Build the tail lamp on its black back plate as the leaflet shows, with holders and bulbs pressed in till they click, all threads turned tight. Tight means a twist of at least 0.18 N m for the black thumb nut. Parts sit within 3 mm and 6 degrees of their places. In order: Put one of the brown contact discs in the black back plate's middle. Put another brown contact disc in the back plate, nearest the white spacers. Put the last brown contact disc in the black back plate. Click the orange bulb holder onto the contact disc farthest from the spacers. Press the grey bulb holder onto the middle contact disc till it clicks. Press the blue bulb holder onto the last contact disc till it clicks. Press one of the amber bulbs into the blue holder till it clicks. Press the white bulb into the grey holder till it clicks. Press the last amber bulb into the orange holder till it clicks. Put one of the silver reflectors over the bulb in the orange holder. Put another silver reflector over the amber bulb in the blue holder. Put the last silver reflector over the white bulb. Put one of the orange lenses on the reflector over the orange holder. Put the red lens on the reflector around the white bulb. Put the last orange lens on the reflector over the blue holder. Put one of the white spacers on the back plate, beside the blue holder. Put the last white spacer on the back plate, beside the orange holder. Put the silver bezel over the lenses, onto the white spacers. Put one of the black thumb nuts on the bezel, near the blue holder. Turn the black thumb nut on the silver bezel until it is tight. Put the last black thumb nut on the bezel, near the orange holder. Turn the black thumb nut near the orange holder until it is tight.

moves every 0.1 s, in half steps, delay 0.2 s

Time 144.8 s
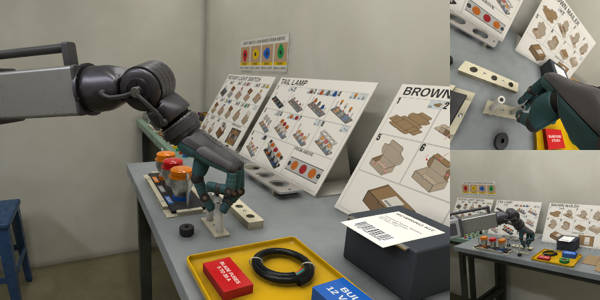C513 R500557389500600500600500504008t515533622i524557622m507555622r491531578l481532571e448509389

Rt501509498i499503501m499497499r501499497l501500498
Rt501507498m499498499r501499496l502499496
Rm500497499r500499496
Rt499504499i500497499m500495498r500499496l502499496
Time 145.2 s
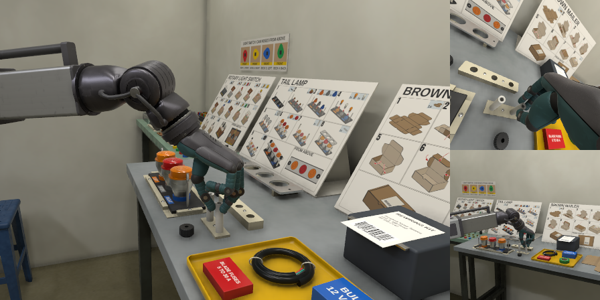C513 R500557389500600500600500504006t516537621i523561623m506556622r492531576l482532568e448509389

Rt499505498i500496499r500499496l501499496
Rt499507498m500495498r500499496l501499496
Rr500499496l501500496
Rr500499496
